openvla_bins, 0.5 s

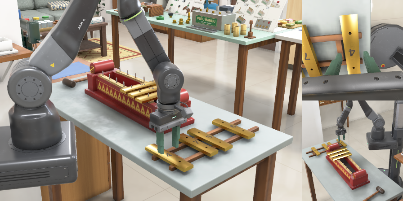R 52 141 1263, 1 93 38, -76 25 -59, 50. Base. Camera 1441, -1 -93 -37

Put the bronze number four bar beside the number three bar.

128 137 133 128 128 128 115 128 128 128
